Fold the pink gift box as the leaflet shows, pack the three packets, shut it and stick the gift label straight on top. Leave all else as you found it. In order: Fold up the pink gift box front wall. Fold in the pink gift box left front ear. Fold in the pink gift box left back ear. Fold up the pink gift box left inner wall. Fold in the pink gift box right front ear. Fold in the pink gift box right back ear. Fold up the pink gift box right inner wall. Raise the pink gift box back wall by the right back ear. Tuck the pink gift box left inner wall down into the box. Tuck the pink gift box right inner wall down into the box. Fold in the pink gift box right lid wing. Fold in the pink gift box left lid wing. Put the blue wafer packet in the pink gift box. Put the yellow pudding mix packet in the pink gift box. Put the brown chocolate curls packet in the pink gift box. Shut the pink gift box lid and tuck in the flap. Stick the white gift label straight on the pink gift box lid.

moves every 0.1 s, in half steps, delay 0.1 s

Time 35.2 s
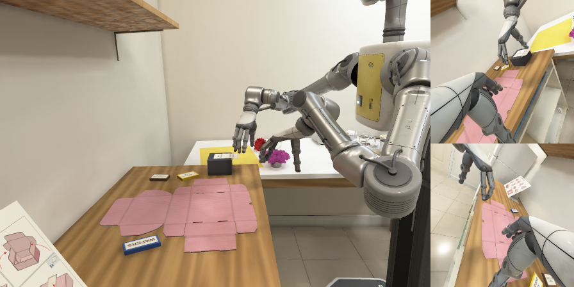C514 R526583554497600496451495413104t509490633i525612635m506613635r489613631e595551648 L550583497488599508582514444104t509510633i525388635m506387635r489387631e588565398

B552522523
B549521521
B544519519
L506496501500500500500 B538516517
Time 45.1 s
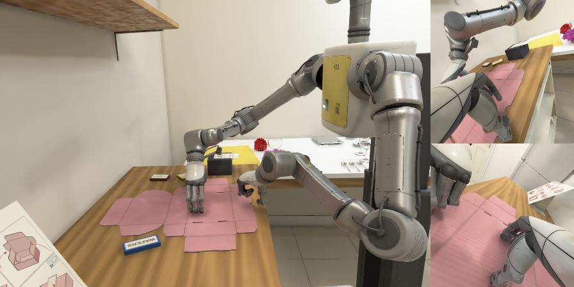C514 R481617499503600498491499400078t511504634i525598636m506598635r489599631e531563596 L527615498503596527571518432023t515477622i517424623m506453580r489457571e591592397

L498500502t500501500i500498501m500500501r500500501
Rt500499500i500501500 Lt500503501r500500501
Rt500504500i500498500m500499500
Rt500509500i500495500m500497500 L502498500
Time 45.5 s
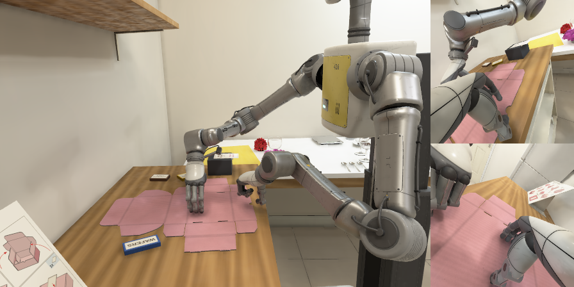C514 R481617499503600498491499400078t511504634i525598636m506598635r489599631e531563596 L527615498503596527571518432022t515476622i517423624m506453580r489457571e591592397

R502512504t500514500i500493500m500496500 L500504500
R502516502t500513500 L496524498
R504520502t500509500i500499500m500497500 L492536499
Rt500506500i500502500m500498500 L490524499
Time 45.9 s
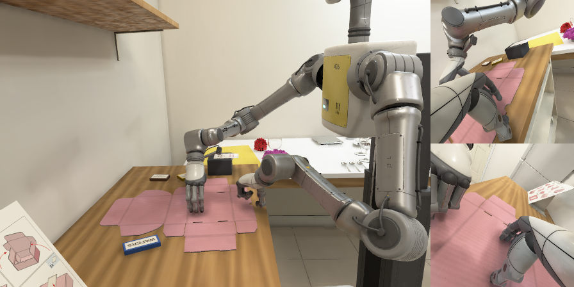C514 R481617500503600499491499400074t511505634i525592636m507598635r489599631e531563595 L526617498503596527571518432022t515476622i517423624m506453580r489457571e591592397

Rt500505500i500504500 L488508499
Rt500504500m500499501 L490502499
Rt500503500i500505500 L490496501
Rt500502501 L492484501
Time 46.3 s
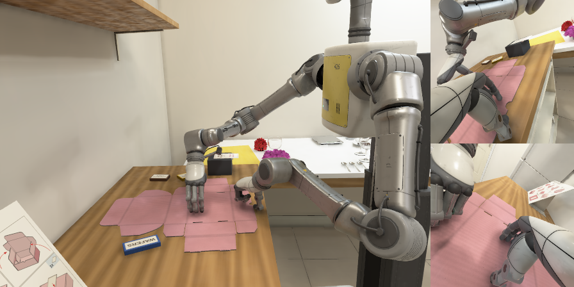C514 R481617500502600499491499400075t511504633i525592636m507598634r489599631e531563595 L524620498503596527571517432022t515476622i517423624m506453581r489457571e591592397

L496478498t500499500
Rm500500501 L506486497
Rt500502500i500501500 L514502499t501497500
L514516501t500499500
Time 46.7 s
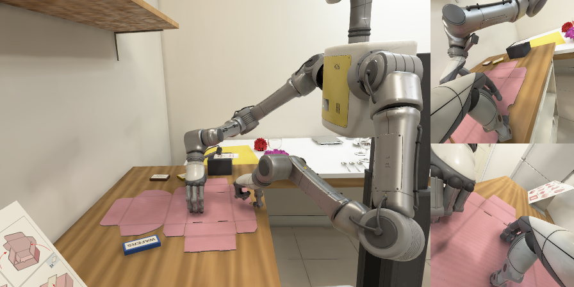C514 R481617499502600499491499400077t511503634i525596636m506597635r489599631e531563595 L524617498503596527571518432022t515476622i517423624m506453581r489457571e590592397

Rt500503500 L506518501
L496510500
L490502501
R502520504 L488502501
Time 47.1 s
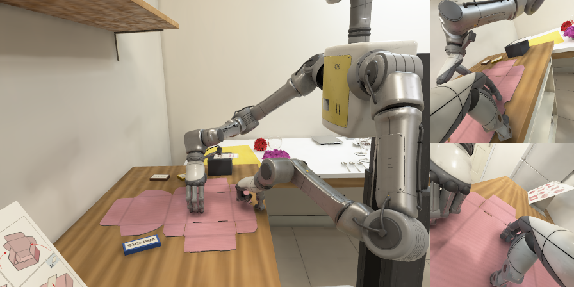C514 R481617499502600499491499400077t511503634i525597636m506597634r489599631e531563595 L525620498503596527571518432021t516475622i517423624m506453581r489457571e592592397

L490498499
Rt500502501 L494490497
L494478497
Rt500502500 L490466497
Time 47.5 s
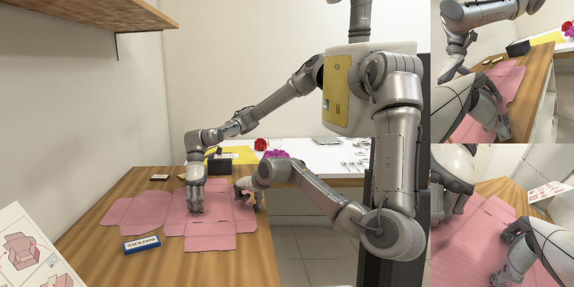C514 R481617499502600499491499400077t511503634i525597636m506597635r489599631e531563595 L524619498503596527571517432022t515475623i517423624m506453581r489457571e590592397

L486460497
Rt500504500i500499500 L478454498t500499499
Rt500503501 L470450499
L460452500
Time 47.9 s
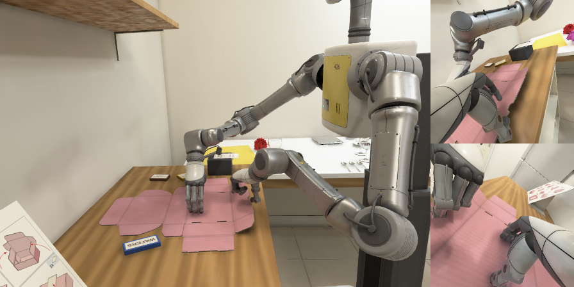C514 R481617499502600499491499400077t511504633i525597636m506597634r489599631e531563595 L521611498503596528571518432024t515478623i517423624m506453581r489457571e585590396

Ri500501500 L456462500500498502500t501496498
Rt500501500 L460478498501486510500t501494498
L464492497502476518500
Rt500502500 L470502497502472522500t501494500
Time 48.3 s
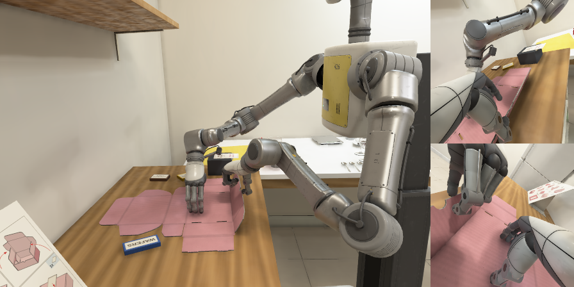C514 R481617499502600499491499400077t511504634i525597636m506597635r489599631e531563595 L513604497497596528575521437024t515478621i517423624m506453581r489457571e579589397

L472508499502470524500t500498501i500502499
L474506498500470524500t500496500i501506498m500500498r500500499
L476504496500470522500t500492499i501511497m500500496r500500497
L478502496500468522500t501484497i502515495
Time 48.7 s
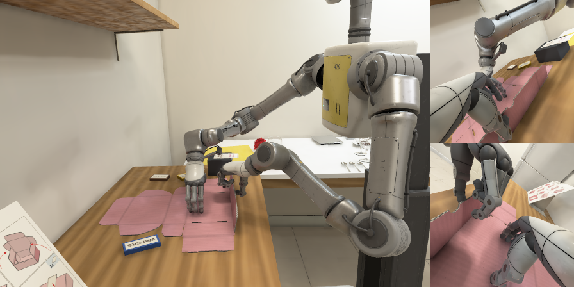C514 R481617499502600499491499400077t511504634i525597636m506597635r489599631e531563595 L507605496476594526582534454021t515476621i518427622m506453579r489457571e590597408

Rt500501500 L477506494498468522500t501485497i502512495m500500497r500500497
L476508496496468522500t500502501i499493503m501500500r500500499
L472512497496470520500t499503502i498490505m500500502r500500503
L466522497497478514500t499505503
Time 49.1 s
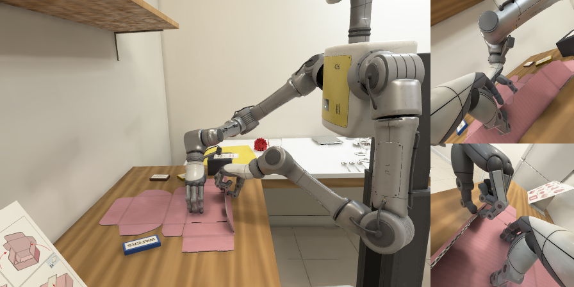C514 R481617499502600499491499400077t511504633i525597636m506597634r489599631e531563595 L502606495459590518584544470006t517467620i520437619m507453576r489457568e602604422

L460532498497488510500m500500503
L461538495499494506500e491502513
L470534497m500500502
L480528496t500500503
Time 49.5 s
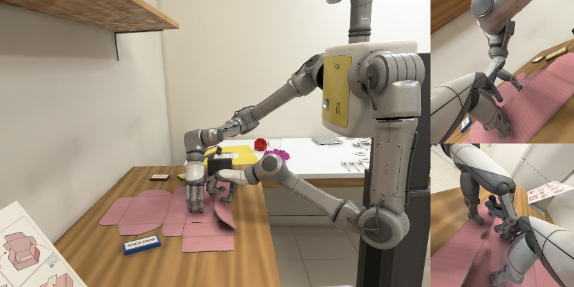C514 R481617499502600499491499400077t511504633i525597636m506598635r489599631e531563595 L495610494451586512584550478016t516472621i518428624m507453579r489457571e604606430

hold
Lt499501505
L498508498500502498500t499503505i500499500
L520484500502506496500t499503506
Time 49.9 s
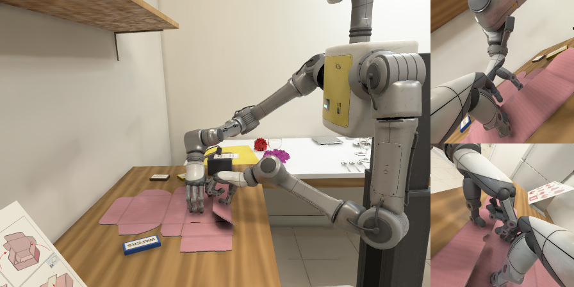C514 R481617499502600499491499400078t511504633i525597636m506598635r489599631e531563595 L494611494451586512584550479014t517470620i518428624m507453580r489457571e604606430

L542464502501512494500t499507505i500498500
L554466503503520488500t499507503
L554482503503518488500t499505501
L556500501500500500500t500502500
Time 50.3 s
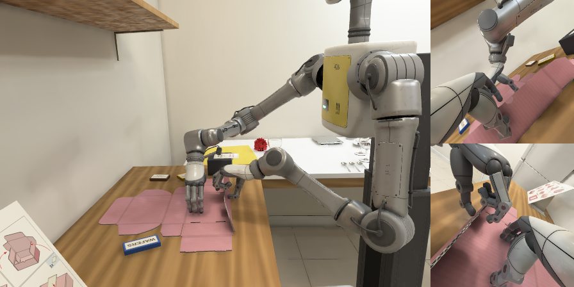C514 R481617499502600499491499400078t511503633i525597636m506597634r489599631e531563595 L503606495458589518584545471020t515476625i518426624m507453580r489457571e604604424

L554506499497482512500t500500499
L540506500497482512500t501497497
L522504502499488508500
hold
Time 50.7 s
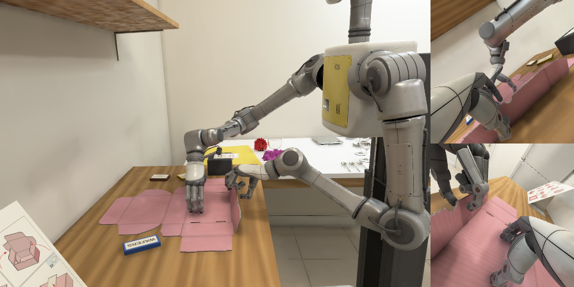C514 R481617500502600499491499400078t511504633i525597636m506598635r489599631e531563595 L512607495452587512584550477020t515475624i518426624m507453580r489457571e618605428

hold
L500500498
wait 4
L500502498
hold
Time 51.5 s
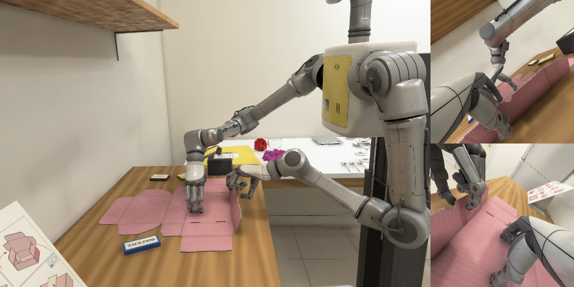C514 R481617499502600499491499400078t511503633i525597636m506597634r489599631e531563595 L512607495451586512584550479019t516474622i518426624m507453580r489457571e621605430

hold
L495504464495506486500e465492449
L490510429492512475500t500501500i500498500e437482403
L486512411489516469500t499503500i499496500e430470386
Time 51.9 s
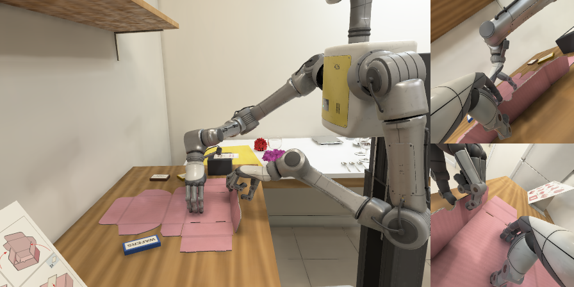C514 R481617500502600499491499400077t511504633i525597636m506598635r489599631e531563595 L512608492454588511585547477019t516474622i518426624m507453580r489457571e618605426

L488512413487516469500t500501500i500499500e432462392
L488512415487514469500t499504500i499497500e434454393
L489514419489514469500
L483524427490512473500
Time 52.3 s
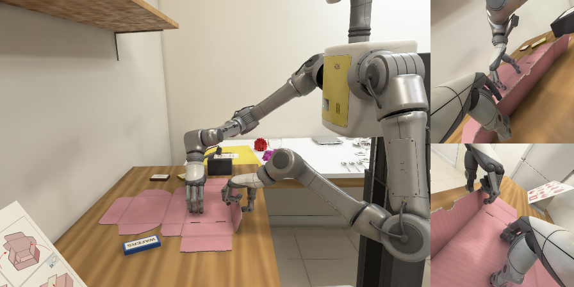C514 R481617499502600499491499400078t511503633i525597636m506597634r489599631e531563595 L511611475473596508589528465022t515475623i517423624m507453580r489457571e605597403

L477532444492512479500t500499500i500501500
L467526471495518488500
L459510494498524496500t500498500i500502500
L459496508500530500500t500498499i500502499
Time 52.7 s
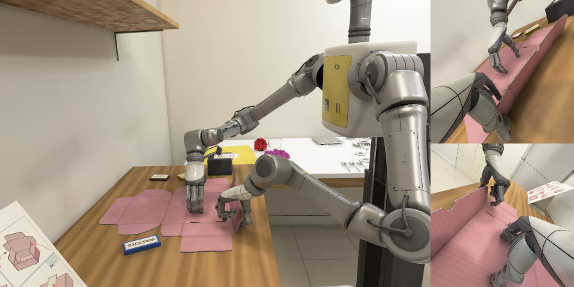C514 R481617499502600499491499400078t511503633i525597636m506597634r489599631e531563595 L506617461492600504588509453024t515477623i517422624m507453580r489457571e595587389

L461488514500534500500t500492498i501508497m500500498r500500498
L468486519500536500500t501484496i502515495m500500496r500500497
L474486522500536500500t502482495i503516494r500500497
L480488528502536500500t501481494i503515493m500500497r500500497
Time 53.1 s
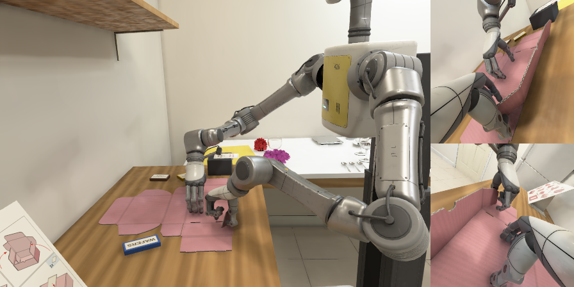C514 R481617499502600499491499400078t511503633i525597636m506597634r489599631e531563595 L498615463493600505574508434014t516471621i518430621m507453578r489457570e582579383

L483488532502536500500t500491497i501505498m500500497r500500497
L487490535500536500500t499505503i498489507m500500503r500500504
L491492539500536500500t499506503i497487507m500500504
L496494543502536500500t499505503i498490505m500500504
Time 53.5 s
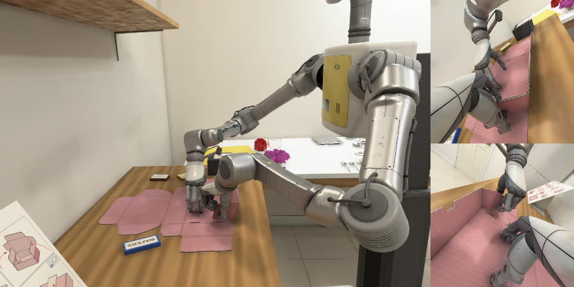C514 R481617499502600499491499400078t511503633i525597636m506597634r489599631e531563595 L495614469495600506554508416005t517467621i520440618m507452576r489457567e569571381

L504498544502536500500m500501504r500500501
L510502543502536500500
L518504543500536500500t501498500
L528510544500534498500t501496499
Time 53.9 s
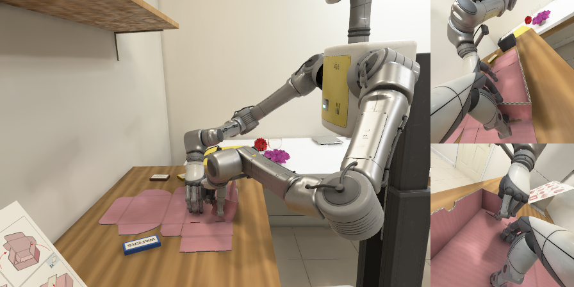C514 R481617499502600499491499400078t511503633i525597636m506597634r489599631e531563595 L495613478496600508530508405017t515474624i518430623m507452580r489457571e559565383

L536512543500532498500t501495499m500501501
L539512537502528500500
L539510527502520500500t501496499m500500499
L523506514500510500500
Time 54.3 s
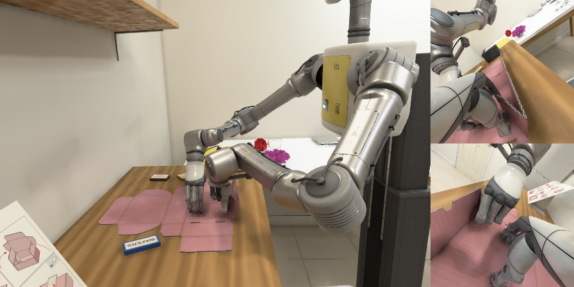C514 R481617499502600499491499400078t511503633i525597636m506597634r489599631e531563595 L502615486499600508507508401013t516471623i518430623m507453582r489457571e553564387

hold
Lm500500499
Lt500499499
hold
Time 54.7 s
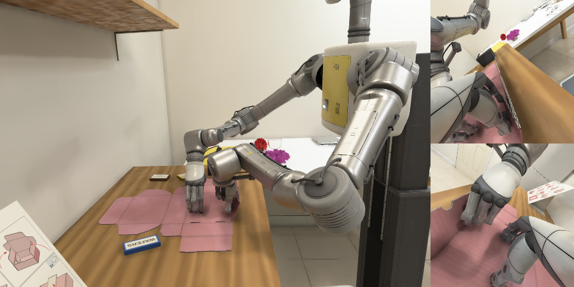C514 R481617499502600499491499400078t511503633i525597636m506597634r489599631e531563595 L505616488499600508502508400011t517468622i518430623m507453581r489457571e553565387

hold
L475468492502488500500t500501500i500499500
L450434484504476500500t500502500i500498500
L448414479506470501500t499504500i499497500
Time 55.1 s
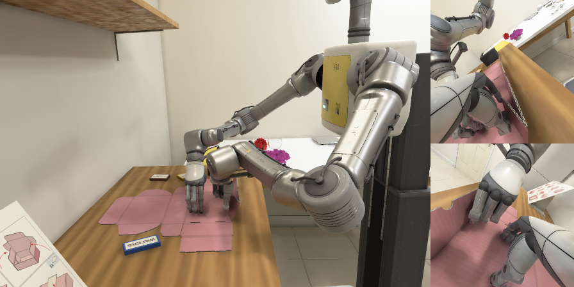C514 R481617499502600499491499400078t511503633i525597636m506597634r489599631e531563595 L501612487499600509508509401011t517468622i518429623m507453580r489457571e553564387

L457416472508468501500t499503500i499498500
L459440447508470501500t499504500i499497500
L455470426508472501500
L443496421506474501500t500503500i500497500
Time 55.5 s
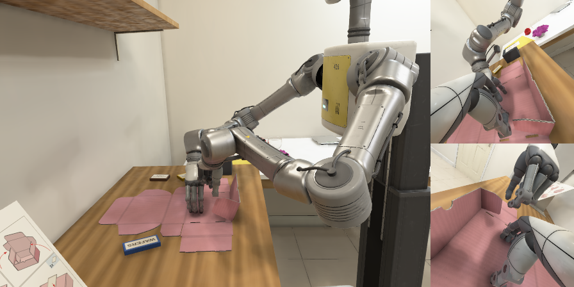C514 R481617499502600499491499400078t511503633i525597636m506597634r489599631e531563595 L491597478495599514529515406017t516472622i517426623m507453580r489457571e554558381

L429508428504476502500
L419516443502478500500i500499500
L410520456500482500500
L406526464500484500500
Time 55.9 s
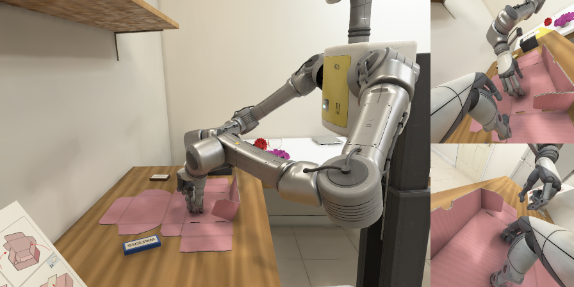C514 R481617499502600499491499400078t511503633i525597636m506597634r489599631e531563595 L476599463493598516545518413020t516475622i517424624m507453580r489457571e557556377

L411530468500484500500
L427550474498486500500
L446566483498490502500
L473558494498494502500
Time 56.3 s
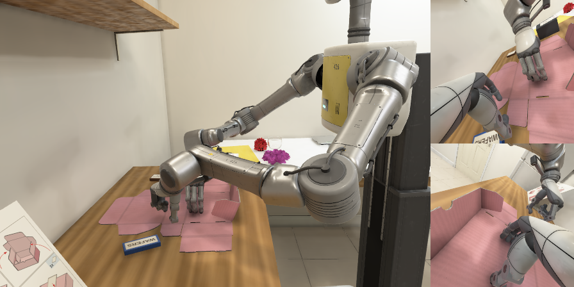C514 R481617499502600499491499400078t511503633i525597636m506597634r489599631e531563595 L458608457492598516554517418020t516475622i517424624m507453580r489457571e550557383

L492538501
L500518502
hold
hold
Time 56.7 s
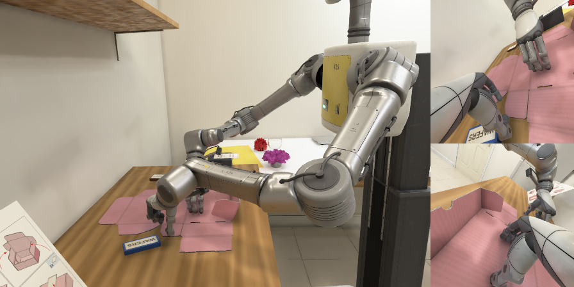C514 R481617499502600499491499400078t511503633i525597636m506597634r489599631e531563595 L456615456491598515555517419020t516475622i517424624m507453580r489457571e550560386

hold
hold
L500498504
L501498506
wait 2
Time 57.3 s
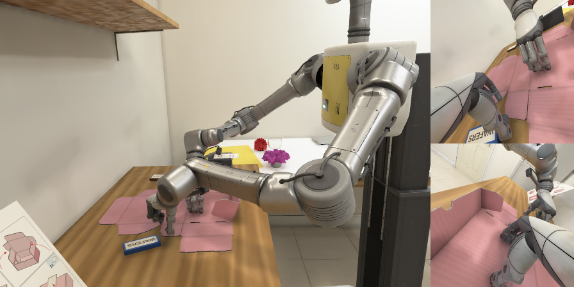C514 R481617499502600499491499400078t511503633i525597636m506597634r489599631e531563595 L456614456491598515555517419020t516475622i517424624m507453580r489457571e550561387

hold
L500520504
L499538510
L499530512
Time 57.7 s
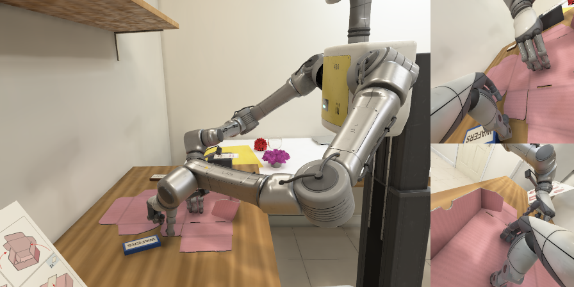C514 R481617499502600499491499400078t511503633i525597636m506597634r489599631e531563595 L456616457491598515555517419020t516475622i517424624m507453580r489457571e550561387

L501510510
L501502510t500501501
L501500512
L501488510
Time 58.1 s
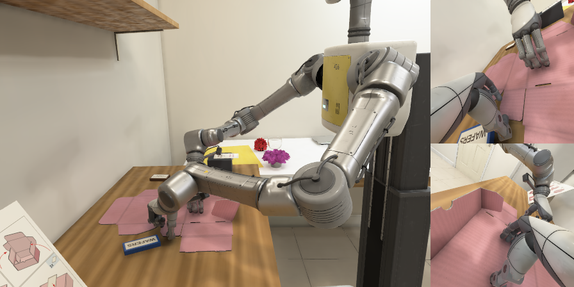C514 R481617499502600499491499400078t511503633i525597636m506597634r489599631e531563595 L456619459491598515555517418021t516475621i517424623m507453580r489457571e549563389

L503478506t500500501
L499484494
L501500484
L501514488
